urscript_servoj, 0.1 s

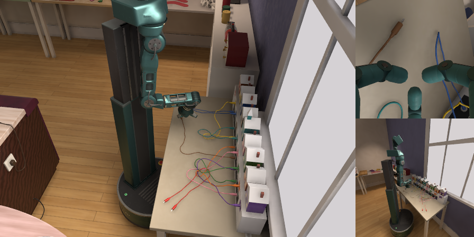R joints -52 -13 102 22 -111 -20, 121 245 101, -26 56 -79, 46 79 40, 22, tips 0 -19 136, 17 10 136, -17 10 136. Torso joints 826. Base. Camera 939 -867 1309, -47 57 -67, 77 64 2
servoj([-0.9106, -0.2262, 1.7821, 0.3753, -1.9346, -0.3496])
rq_move(218)
set_thumb([0.000, -0.019, 0.136])
set_index([0.017, 0.010, 0.136])
set_middle([-0.017, 0.010, 0.136])
set_torso([0.826])
set_base([0.000, 0.000, 0.0000])

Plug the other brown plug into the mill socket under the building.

servoj([-1.0308, -0.1427, 1.5991, 0.3239, -1.9521, -0.4437])
rq_move(217)
set_middle([-0.017, 0.009, 0.136])
set_base([0.000, 0.000, -0.0002])
